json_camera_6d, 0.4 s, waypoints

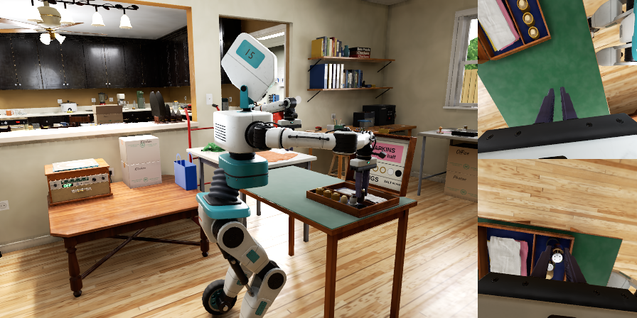R 561 160 1470, 1 98 21, -85 12 -51, 31. L 289 -59 1841, 2 98 22, -94 10 -33, 16. Base. Camera 578, -2 -98 -21
{"right": {"position": [0.561, 0.160, 1.470], "rotation": [0.528, 0.169, -0.833, -0.849, 0.122, -0.513], "gripper": 0.031}, "left": {"position": [0.289, -0.059, 1.841], "rotation": [0.346, 0.195, -0.918, -0.938, 0.096, -0.333], "gripper": 0.016}, "base": [0.000, 0.000, 0.000]}

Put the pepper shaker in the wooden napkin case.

{"right": {"position": [0.573, 0.171, 1.480], "rotation": [0.528, 0.167, -0.833, -0.849, 0.127, -0.512], "gripper": 0.029}, "left": {"position": [0.289, -0.059, 1.841], "rotation": [0.347, 0.194, -0.918, -0.937, 0.097, -0.334], "gripper": 0.016}, "base": [0.000, 0.000, 0.000]}
